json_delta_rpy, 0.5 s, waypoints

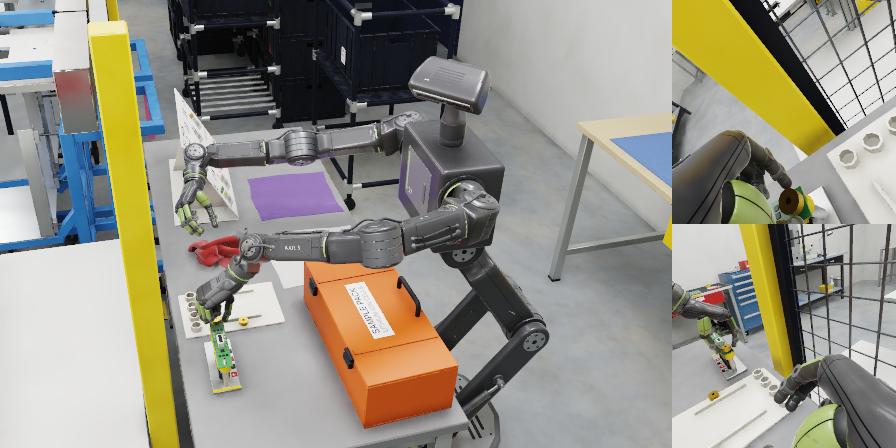R 637 -136 142, -39 64 -66, 79 60 12, 40, tips 15 19 125, 24 74 125, 7 74 125, -10 40 66, -22 39 59. L 656 184 96, -1 -1 -100, -100 -3 1, 16, tips 13 -24 125, 17 -67 126, 7 -45 69, -10 -42 62, -21 -41 56. Base. Camera 758 1541 1257, -23 -80 -55, -97 25 3

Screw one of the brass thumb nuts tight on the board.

{"right": {"position": {"x": -0.1, "y": -0.1, "z": -0.1}, "grip": 0.42, "thumb": {"thumb_x": 0.1, "thumb_y": 0.1, "thumb_z": 0.0}, "middle": {"middle_x": 0.1, "middle_y": 0.2, "middle_z": 0.4}, "ring": {"ring_x": 0.0, "ring_y": 0.0, "ring_z": -0.4}, "little": {"little_x": 0.4, "little_y": 0.3, "little_z": -0.7}}, "left": {"position": {"x": 0.1, "y": 0.0, "z": 0.0}, "grip": 0.00, "thumb": {"thumb_x": 0.8, "thumb_y": -14.6, "thumb_z": -2.4}, "index": {"index_x": 1.1, "index_y": 14.6, "index_z": -3.2}, "middle": {"middle_x": 0.0, "middle_y": 0.0, "middle_z": 0.1}, "ring": {"ring_x": -0.1, "ring_y": 0.0, "ring_z": -0.3}, "little": {"little_x": 0.0, "little_y": 0.0, "little_z": -0.5}}, "base": {"forward": 0.2, "left": 0.2, "turn_left": 0.0}}
